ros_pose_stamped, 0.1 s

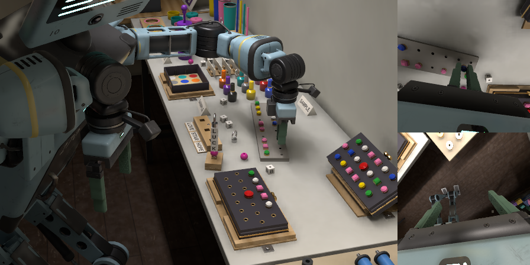R 332 -314 260, 0 0 -100, 0 -100 0, 110. L 581 277 55, 0 0 -100, 25 -97 0, 14. Base. Camera 670 -1060 827, -20 84 -50, 97 24 0
right_pose: {position: {x: 0.3318, y: -0.3142, z: 0.2600}, orientation: {x: 1.000, y: 0.000, z: 0.000, w: 0.000}}
right_gripper: {position: 0.1100}
left_pose: {position: {x: 0.5806, y: 0.2769, z: 0.0548}, orientation: {x: -0.992, y: -0.127, z: 0.002, w: 0.000}}
left_gripper: {position: 0.0139}
base: {forward: 0.0000, left: 0.0000, turn_left: 0.000}

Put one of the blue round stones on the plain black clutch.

right_pose: {position: {x: 0.3319, y: -0.3144, z: 0.2599}, orientation: {x: 1.000, y: 0.000, z: 0.000, w: 0.000}}
left_pose: {position: {x: 0.5843, y: 0.2311, z: 0.0713}, orientation: {x: -0.990, y: -0.140, z: 0.001, w: 0.000}}
left_gripper: {position: 0.0000}
base: {forward: 0.0000, left: 0.0002, turn_left: 0.000}
